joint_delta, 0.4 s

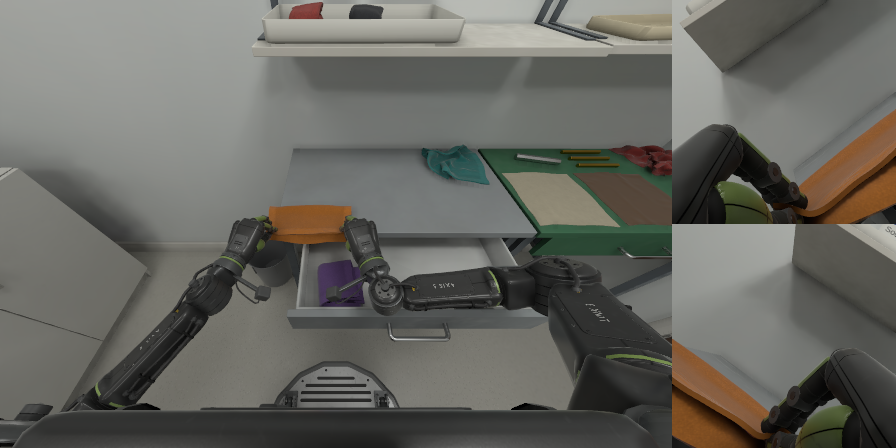R joints 55 35 -101 117 -41 -74 102, 483 -26 798, 74 21 -64, 61 18 77, 0, tips 13 40 125, 24 49 125, 6 52 126, -10 43 56, -22 42 51. L joints -6 38 -21 121 -26 -21 58, 484 180 796, 74 -20 -64, -62 19 -76, 0, tips 14 -39 125, 24 -48 125, 6 -51 126, -10 -43 56, -22 -42 51. Torso joints 315. Base. Head 0 50. Camera 98 1 1279, 64 0 -76, 0 -100 0

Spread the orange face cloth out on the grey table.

R504500504500506503497500t502501498i500506500m500503498r500498506l501498505 L508502496499505496498501t501499499i500494501m500497498r500502506l500501505 B500500500
